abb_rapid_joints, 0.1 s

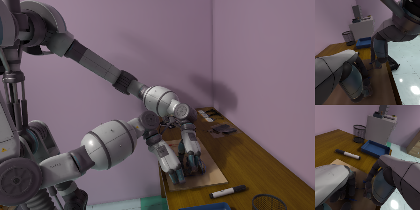R joints 27 23 -46 101 -6 -98 123, 607 -127 17, 28 19 -94, 29 -95 -10, 0, tips 24 48 134, 28 67 136, 9 55 81. L joints 52 24 -68 73 87 -49 -28, 627 -61 9, -29 -19 -94, -47 88 -4, 3, tips 24 -41 133, 27 -75 135, 9 -54 93. Torso joints 564. Base. Camera 606 -849 535, -8 96 -28, 99 6 -8
T_ROB_R: MoveAbsJ [26.9,22.9,-46.2,100.8,-6.2,-97.9,122.6], vmax, fine, tool0;
T_ROB_R: g_MoveTo 0.0;
T_ROB_R: Set_thumb [24.2,47.5,133.7];
T_ROB_R: Set_index [27.9,67.1,135.5];
T_ROB_R: Set_middle [9.0,54.7,81.1];
T_ROB_L: MoveAbsJ [52.5,24.2,-68.3,73.4,87.4,-49.0,-27.8], vmax, fine, tool0;
T_ROB_L: g_MoveTo 2.7;
T_ROB_L: Set_thumb [24.0,-41.3,133.2];
T_ROB_L: Set_index [26.6,-74.8,135.0];
T_ROB_L: Set_middle [8.8,-54.1,92.7];
Set_torso [563.8];
Set_base [0.0,0.0,0.0];

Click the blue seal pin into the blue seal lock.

T_ROB_R: MoveAbsJ [27.0,22.9,-46.2,100.7,-6.1,-97.9,122.6], vmax, fine, tool0;
T_ROB_R: Set_thumb [25.0,51.6,131.7];
T_ROB_R: Set_index [28.4,63.6,133.8];
T_ROB_R: Set_middle [9.0,55.3,80.7];
T_ROB_L: MoveAbsJ [52.2,23.9,-68.3,72.7,87.5,-48.9,-28.3], vmax, fine, tool0;
T_ROB_L: g_MoveTo 2.8;
T_ROB_L: Set_thumb [23.9,-41.4,133.2];
T_ROB_L: Set_index [26.5,-74.6,135.0];
T_ROB_L: Set_middle [8.8,-54.1,92.8];
Set_base [0.0,0.1,0.0];
